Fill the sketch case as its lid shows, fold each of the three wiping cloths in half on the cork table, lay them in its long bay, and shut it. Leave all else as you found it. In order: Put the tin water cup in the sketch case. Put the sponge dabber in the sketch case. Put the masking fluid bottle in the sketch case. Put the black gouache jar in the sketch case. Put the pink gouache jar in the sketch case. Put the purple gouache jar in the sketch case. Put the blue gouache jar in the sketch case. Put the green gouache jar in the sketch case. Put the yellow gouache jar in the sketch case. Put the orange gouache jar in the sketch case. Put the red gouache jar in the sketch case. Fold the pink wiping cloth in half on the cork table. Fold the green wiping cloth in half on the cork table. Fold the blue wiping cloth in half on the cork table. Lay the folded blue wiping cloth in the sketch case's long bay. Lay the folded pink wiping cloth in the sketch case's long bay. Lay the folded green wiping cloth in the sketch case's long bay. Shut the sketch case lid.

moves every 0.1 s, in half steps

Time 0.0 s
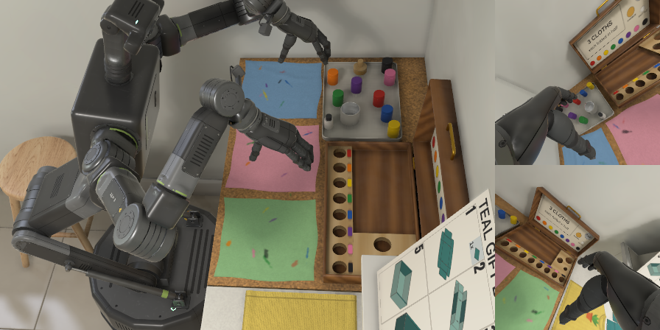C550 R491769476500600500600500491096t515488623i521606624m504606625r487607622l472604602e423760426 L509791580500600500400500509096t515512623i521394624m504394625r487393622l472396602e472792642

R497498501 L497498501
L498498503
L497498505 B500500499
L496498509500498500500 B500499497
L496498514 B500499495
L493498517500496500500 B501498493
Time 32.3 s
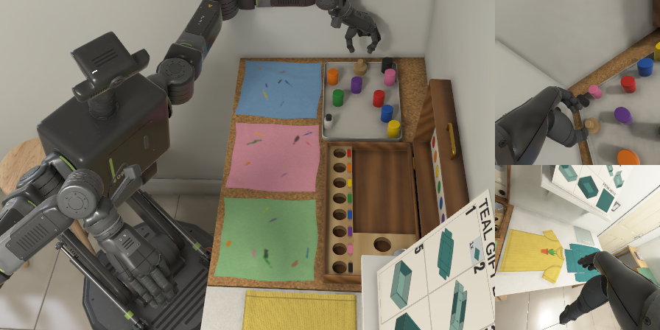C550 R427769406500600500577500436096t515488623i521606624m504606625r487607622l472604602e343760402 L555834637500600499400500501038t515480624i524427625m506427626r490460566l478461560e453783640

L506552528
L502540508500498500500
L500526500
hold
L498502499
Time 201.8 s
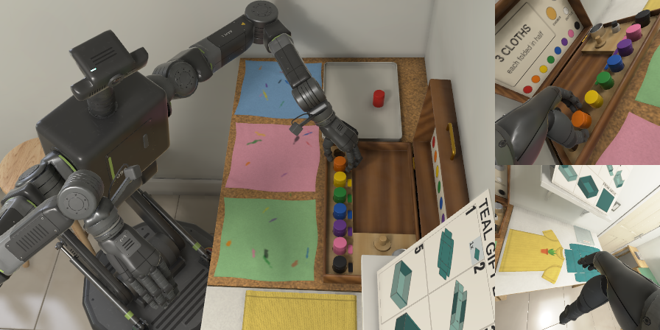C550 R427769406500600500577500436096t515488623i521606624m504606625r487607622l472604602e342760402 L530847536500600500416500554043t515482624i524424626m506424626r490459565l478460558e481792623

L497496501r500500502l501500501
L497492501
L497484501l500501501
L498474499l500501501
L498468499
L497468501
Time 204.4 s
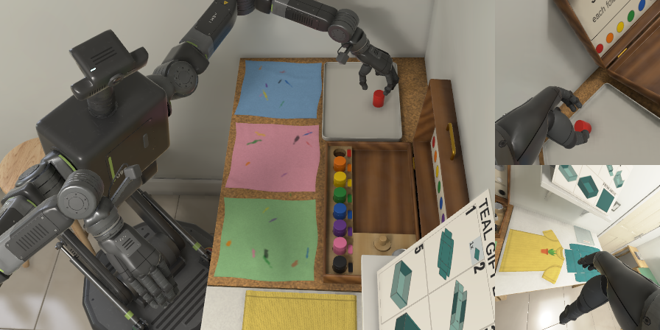C550 R427769406500600500577500436096t515488623i521606624m504606625r487607622l472604602e342760402 L562834594500600500404500529046t515484624i524423626m506422625r490459566l478461560e468772631

L527526554
L517534533500496500500
L506532513500498500500
L501520506
L497508501
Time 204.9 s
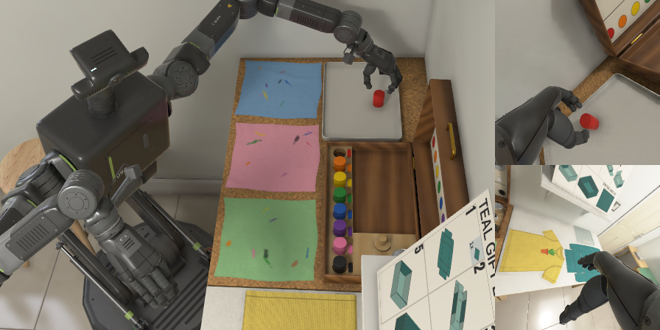C550 R427769406500600500577500436096t515488623i521606624m504606625r487607622l472604602e342760402 L565841600500600500403500526046t515484624i524423626m506422625r490459566l478461560e470775631

hold
L498498499
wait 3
L498502499
L497510498
L497516498502500501500
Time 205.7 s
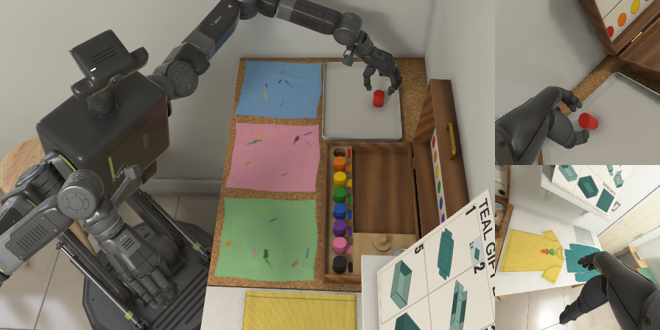C550 R427769406500600500577500436096t515488623i521606624m504606625r487607622l472604602e342760402 L565843600500600500403500526046t515484624i524423626m506422625r490459566l478461560e470776631

L497520498
L498520499
L498520499
L498514499
L498510499
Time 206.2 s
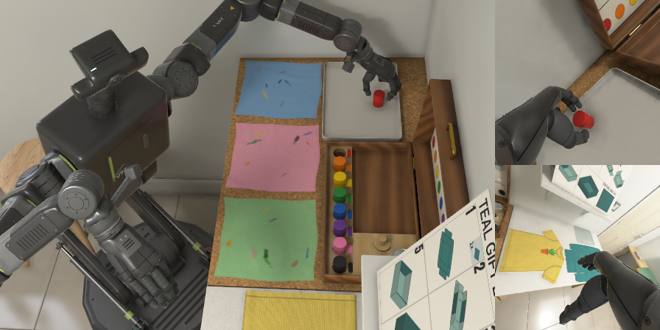C550 R427769406500600500577500436096t515488623i521606624m504606625r487607622l472604602e342760402 L565848600500600500403499526046t515484624i524423626m506422625r490459566l478461560e471777630

L498504499
hold
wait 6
Lt500495500i500506500m500504500
hold
Lt500495500i500506500m500504500
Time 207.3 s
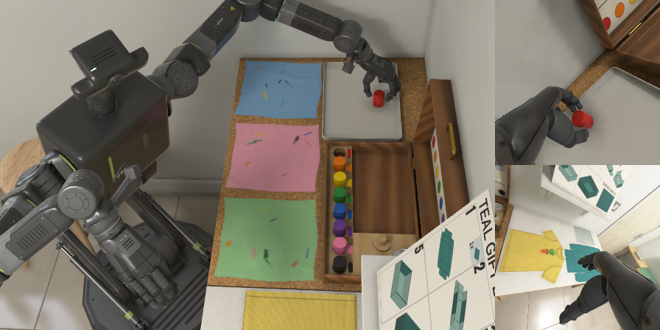C550 R427769406500600500577500436096t515488623i521606624m504606625r487607622l472604602e342760402 L565848600500600500403499526040t515481625i524427626m506425625r490459566l478461560e471777630

Lt500495500i500506500m500504500
Lt500496500i500506500m500504500
Lt500496500i500506500m500504501
Lt500499500i500502500m500504501
Lt500500499m500505500
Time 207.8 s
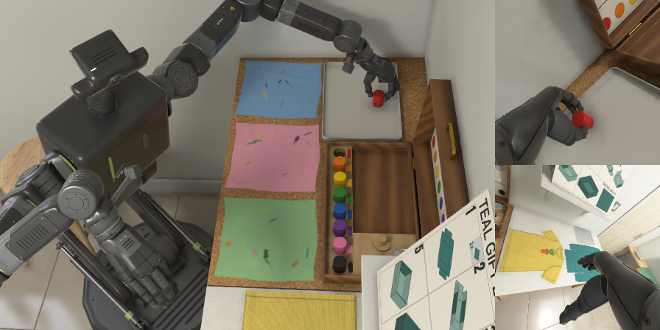C550 R427769406500600500577500436096t515488623i521606624m504606625r487607622l472604602e342760402 L565848600500600500403499526030t515477625i524433626m506431626r490459566l478461560e471777630

Lm500506499
Lm500506499
Lt501494499i499504499m500502499
Lt501486498i499507498m500503498r500500497l500500498
Lt501480496i499509497m500505497l501500497
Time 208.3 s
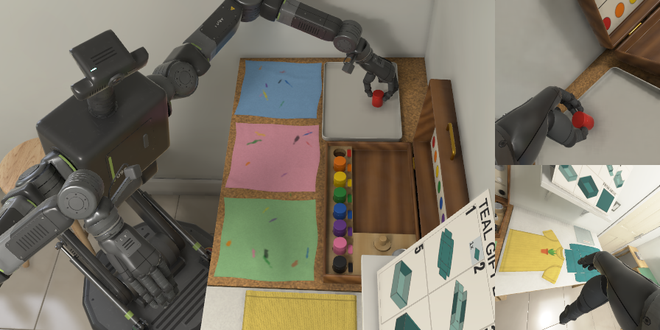C550 R427769406500600500577500436096t515488623i521606624m504606625r487607622l472604602e342760402 L565848600500600500403499526028t515477624i524435626m506434625r490459566l478461559e471777630

L498496499i499510497m500507497r500500497
Lt501488497i499507498m500505498r500500497l501499497
Lr500500497
Ll501499498
Lr500500497l500500498
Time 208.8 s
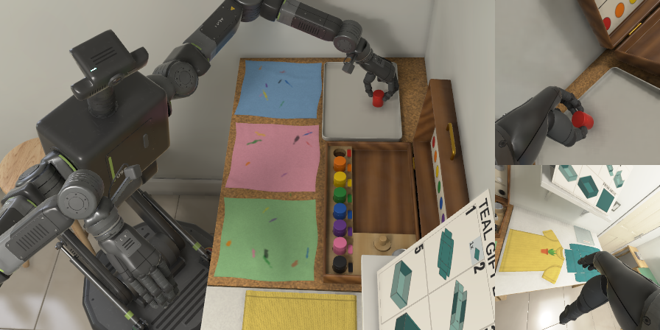C550 R427769406500600500577500436096t515488623i521606624m504606625r487607622l472604602e342760402 L565848600500600500403499526027t515476624i524435625m506434625r490459561l479460555e471777630

hold
Lm500505499r500499497l500500498
hold
hold
Lr499499498l500499499
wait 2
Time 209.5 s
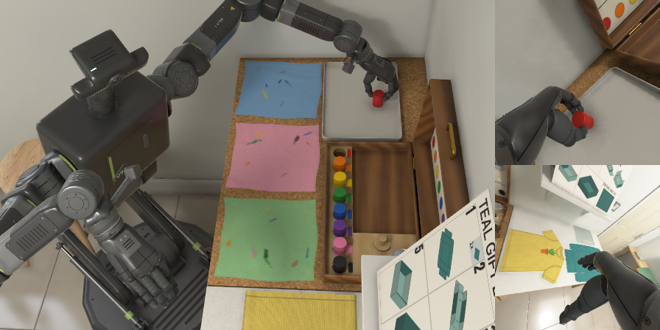C550 R427769406500600500577500436096t515488623i521606624m504606625r487607622l472604602e342760402 L565848600500600500403499526027t515476624i524435625m507434625r490458556l478459552e471777630

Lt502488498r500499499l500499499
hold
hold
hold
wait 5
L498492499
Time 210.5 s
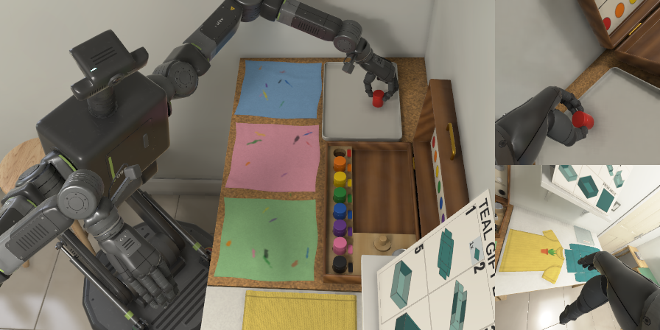C550 R427769406500600500577500436096t515488623i521606624m504606625r487607622l472604602e342760402 L565848600500600500403499526027t515476624i524435625m507434625r490457556l478458551e471777630

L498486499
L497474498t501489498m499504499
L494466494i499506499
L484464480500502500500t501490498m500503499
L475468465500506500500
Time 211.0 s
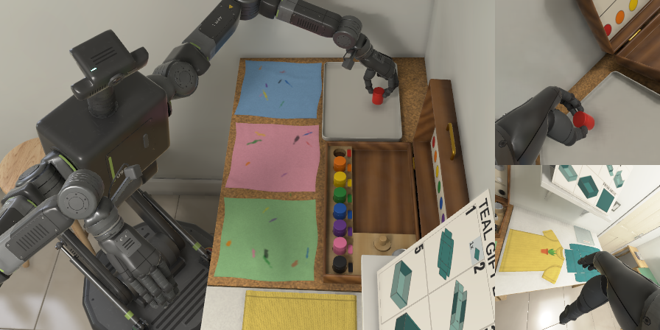C550 R427769406500600500577500436096t515488623i521606624m504606625r487607622l472604602e342760402 L565843599500600500403500526026t515476624i524435626m506434625r490457556l478458551e470775631

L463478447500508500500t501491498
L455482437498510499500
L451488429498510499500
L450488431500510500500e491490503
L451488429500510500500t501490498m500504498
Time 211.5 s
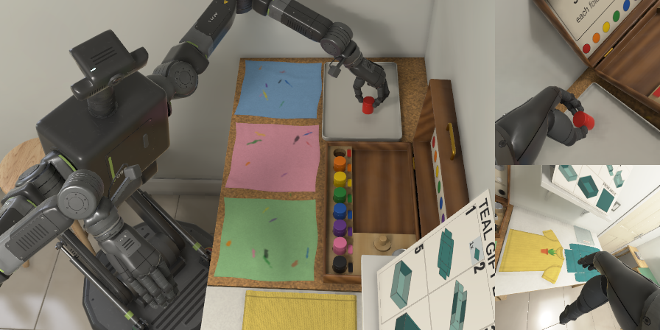C550 R427769406500600500577500436096t515488623i521606624m504606625r487607622l472604602e342760402 L555840584500600500406500533026t515476624i524435626m506434625r490457556l478458551e467771632

L451488429500510500500t501488497i498507498m500505498
L451490429500510500500
L450492427500510500500t501489498m500504499
L452494428500510500500t501488498
L453494426497512501500t501489498i499507498
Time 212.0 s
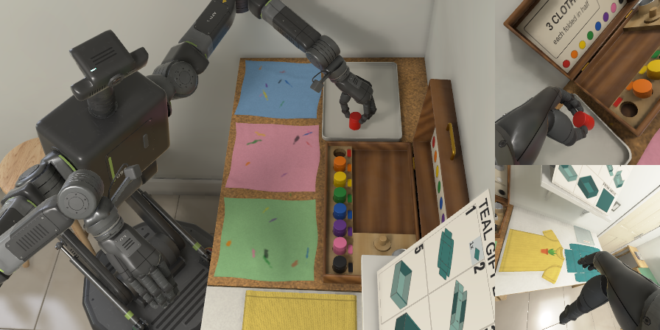C550 R427769406500600500577500436096t515488623i521606624m504606625r487607622l472604602e342760402 L543838568501600501409500541026t515476624i524435626m506434625r490457556l478458551e467771631

L454496427499512502500t501491498i499506498m500503499
L456498428499512502500t501492498
L461500436500510500500
L467504445500508500500
L476512463500506500500i499505499
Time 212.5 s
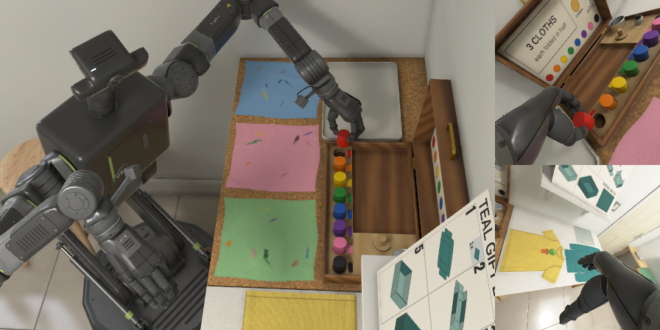C550 R427769406500600500577500436096t515488623i521606624m504606625r487607622l472604602e342760402 L534838552500600500413500549026t515476624i524435625m506434625r490457556l478458551e471776630

L484522477
L492520490
L495514497
hold
hold
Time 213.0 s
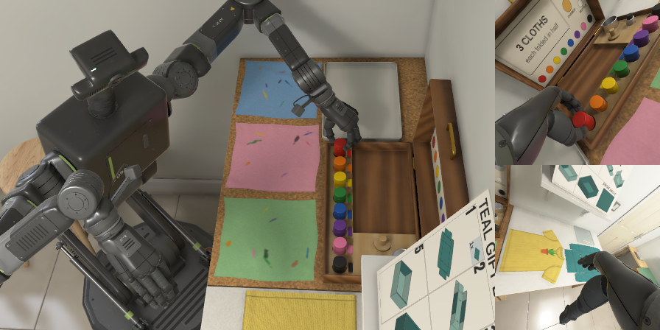C550 R427769406500600500577500436096t515488623i521606624m504606625r487607622l472604602e342760402 L532843549500600500413500550027t515476624i524435626m506434625r490457556l478458551e473778629

L500498500
hold
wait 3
L498498499
L498500499
L498502499
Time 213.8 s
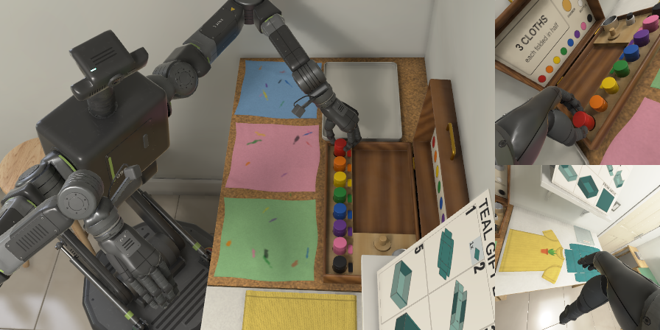C550 R427769406500600500577500436096t515488623i521606624m504606625r487607622l472604602e342760402 L532843549500600500413500550027t515476624i524435626m506434625r490457556l478458551e473778629

L498502499
L498502499
L498504499
L497506501
L497506501
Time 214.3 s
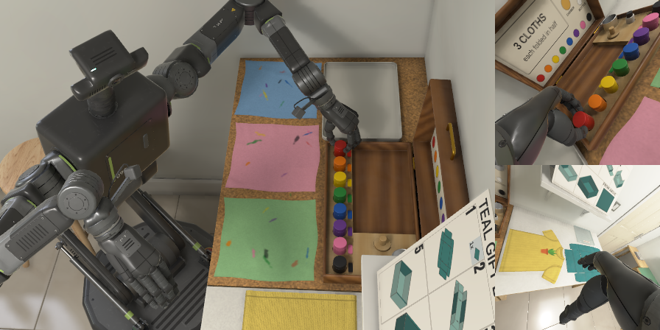C550 R427769406500600500577500436096t515488623i521606624m504606625r487607622l472604602e342760402 L532845549500600500413500550027t515476624i524435626m506434625r490457556l478458551e473779629

L499506502t500492498m500502499
L500508500
L498508499
L497508501
L497506501
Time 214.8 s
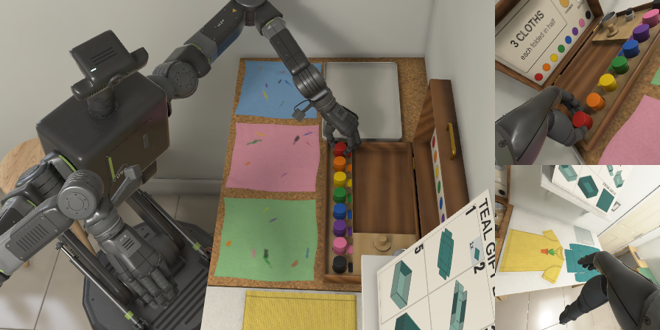C550 R427769406500600500577500436096t515488623i521606624m504606625r487607622l472604602e342760402 L532847549500600500413500550027t515476624i524435626m506434625r490457556l478458551e474780628

L499506502
L498496499
hold
hold
hold
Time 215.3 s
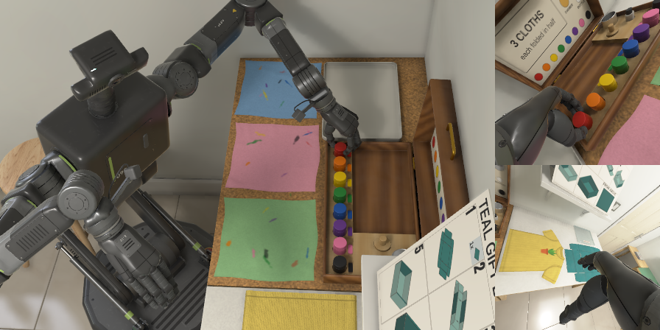C550 R427769406500600500577500436096t515488623i521606624m504606625r487607622l472604602e342760402 L532847549500600500413500550027t514476624i524435626m506434625r490457556l478458551e474780628

hold
hold
L499498502t501493499i500504499
Lt500498500i500501500m500501500
Lt500501500i500499500m500499500
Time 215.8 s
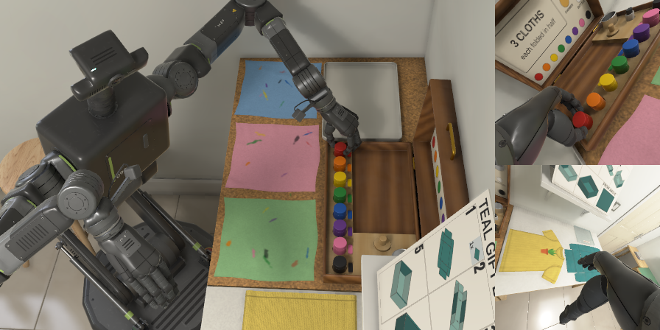C550 R427769406500600500577500436096t515488623i521606624m504606625r487607622l472604602e342760402 L532847549500600500413500550028t514477624i524435626m506434625r490457556l478458551e474780628

Lt500501500i500498500m500498500
Lt500502500i500498500m500497500
Lt500502500i500497500m500497500
Lt500506500i500492500m500493500r500501502l500501501
Li500491500m500493500r500502504l500502504
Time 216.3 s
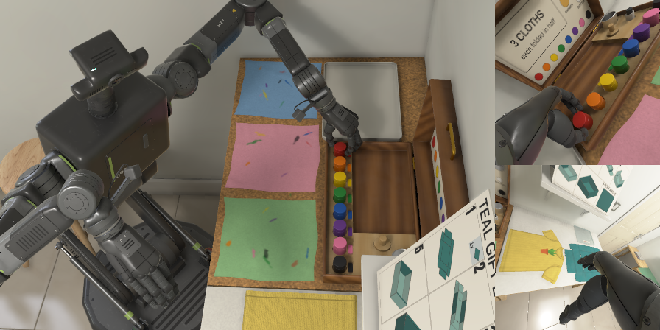C550 R427769406500600500577500436096t515488623i521606624m504606625r487607622l472604602e342760402 L532847549500600500413500550038t514481624i524429626m506428625r490458557l478459551e474780628

Lt501503500r500501503l501503504
Lt501500500i500497500r500501506l501501505
hold
Lr500500504l500500503
Lr500500502
L498492499r500500502l500500502
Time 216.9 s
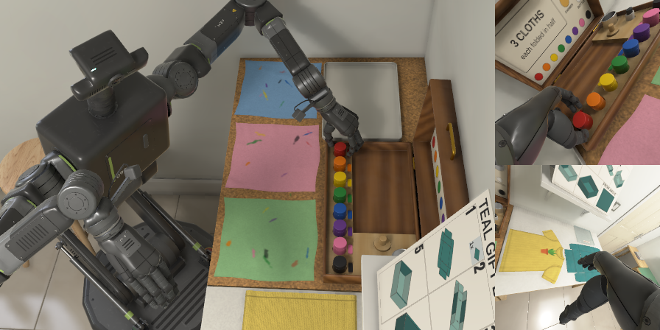C550 R427769406500600500577500436096t515488623i521606624m504606625r487607622l472604602e342760402 L532847549500600500413500550044t515482624i524424626m506424625r490459564l478461558e474780628

L498486499
L497476501r500500502
L497468501
L494456501
L493448500
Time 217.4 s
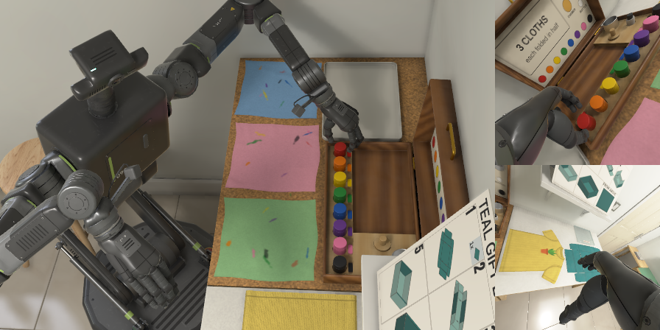C550 R427769406500600500577500436096t515488623i521606624m504606625r487607622l472604602e342760402 L532841549500600500413500550044t515482624i524424626m506424625r490459566l478461559e473778629

L490444501
L488448500
L487458501
L490468501
L493480500
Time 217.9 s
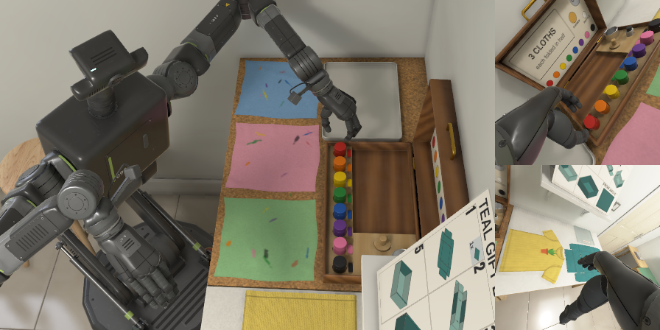C550 R427769406500600500577500436096t515488623i521606624m504606625r487607622l472604602e342760402 L530831549500600500413500550044t515482624i524424626m506424625r490459566l478461559e470775630

hold
hold
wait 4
L499500502
hold
hold
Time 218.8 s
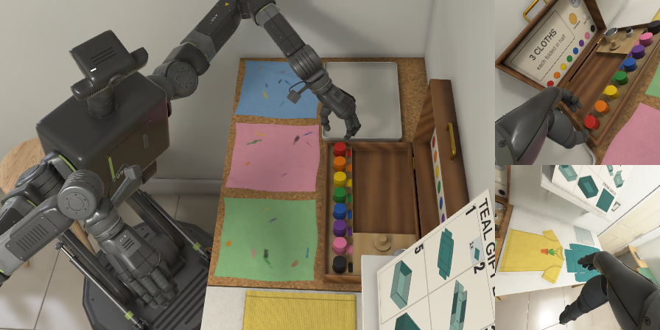C550 R427769406500600500577500436096t515488623i521606624m504606625r487607622l472604602e342760402 L530830549500600500413500550044t515482624i524424626m506424625r490459566l478461559e470774630

hold
L498496499
L499496497 B500500501
L502496494501502498500 B499499502
L504498491 B499499504
L504498486500504500500 B498498506
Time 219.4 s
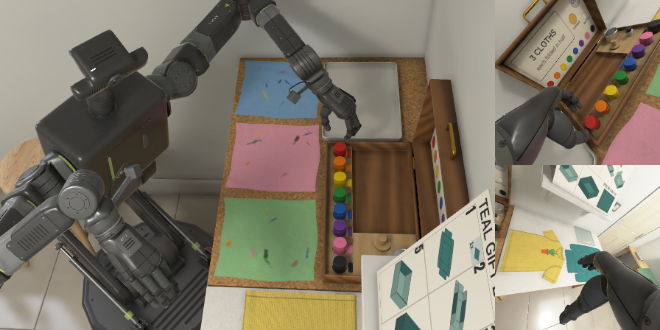C550 R428769406500600500578500437096t515488623i521606624m504606625r487607622l472604602e343760402 L530830549500600501413500550044t515482624i524424626m506424625r490459566l478461559e470776630

L507498483 B498498507
L509498479500504500500 B497497509
L510498478500504500500 B497497510
L513496473498506499500 B496496512
L514496468498506499500 B496496513
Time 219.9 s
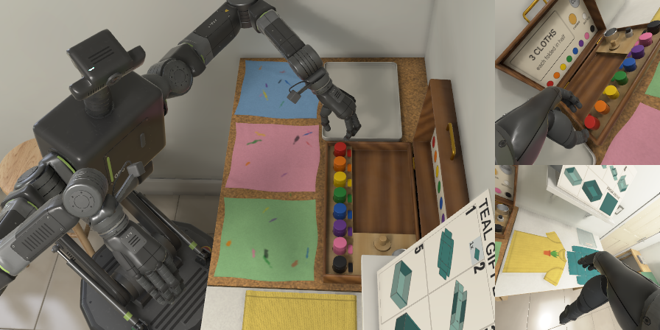C550 R430769408500600500580500440096t515488623i521606624m504606625r487607622l472604602e345760401 L530830549500600500414500550044t515482624i524424626m506424625r490459566l478461559e470783630

L515496467501506498500 B495496515
L517498463500506500500 B495496516
L518498462500508500500 B495495517
L520498458500508500500 B494494518
L521498454501508498500 B494494520
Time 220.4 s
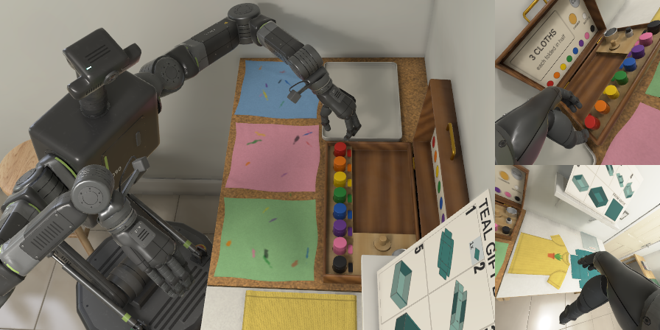C550 R434769411500600500583500445096t515488623i521606624m504606625r487607622l472604602e349760399 L530830549500600500413500550044t515482624i524424626m506424625r490459566l478461559e469797628

L522496452501508498500 B493494521
L523496450500510500500 B493494522
L524498449500510500500 B493493522
L525498447498510499500 B493493523
L526498443501510498500 B493493524
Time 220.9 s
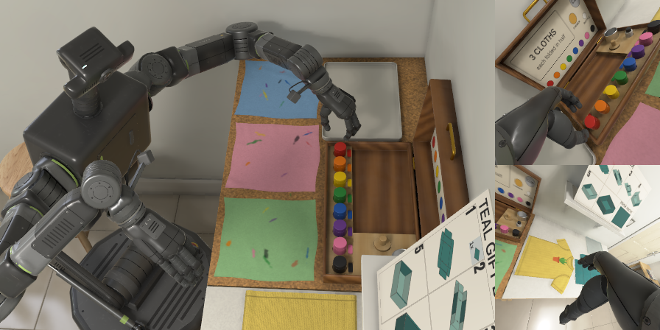C550 R438769416500600500588500452096t515488623i521606624m504606625r487607622l472604602e355760397 L530830549500600500413500550044t515482624i524424626m506424625r490459566l478461559e466808623

L526496443501512498500 B492493525
L527496441500512500500 B492492525
L527498441498512499500 B492492526
L527496441498510499500 B492492526
L528500439501512498500 B492492526
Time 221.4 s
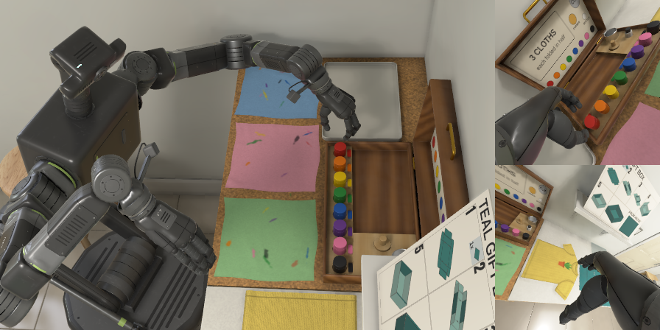C550 R443769421500600500592500460096t515488623i521606624m504606625r487607622l472604602e361760395 L529830549500600500413500550044t515482624i524424626m506424625r490459566l478461559e462812617

L528498439500512500500 B492492526
L528498439500512500500 B492492526
L529496440498510499500 B492492526
L528496442499510497500 B492492526
L527496441499510497500 B492493525
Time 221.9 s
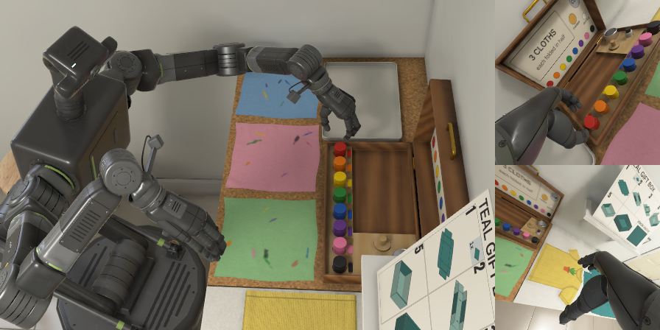C550 R447769427500600500595500469096t515488623i521606624m504606625r487607622l472604602e368760393 L530830549500600500413500550044t515482624i524424626m506424625r490459566l478461559e456813610

L526498443501512498500 B492493524
L526498443500512500500 B492493525
L526498445500510500500 B493493525
L525496447498510499500 B493493523
L524498449499510497500 B493493522
